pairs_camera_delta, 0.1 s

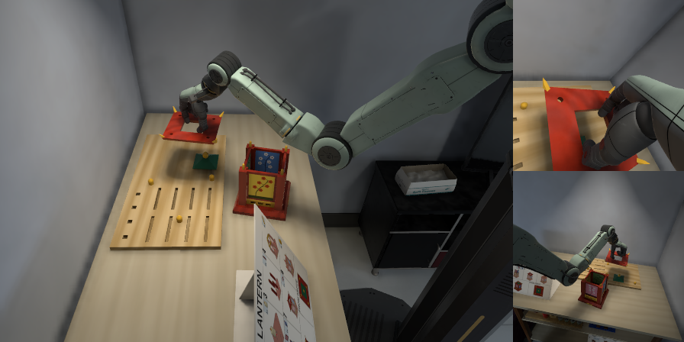R -190 -144 1119, -4 75 67, -69 -51 52, 28, tips 23 31 146, 20 103 151, 8 52 90, -13 48 80. Base. Camera 846, 3 -75 -66

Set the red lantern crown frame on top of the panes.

position x=+47 y=+11 z=-21 rotation rx=-0.3 ry=+1.6 rz=+0.7 grip=+62 thumb thumb_x=-1 thumb_y=-41 thumb_z=-1 index index_x=-1 index_y=+41 index_z=-13 middle middle_x=+0 middle_y=+0 middle_z=+0 ring ring_x=+0 ring_y=+0 ring_z=+0 | base forward=+0 left=+0 turn_left=+0.0
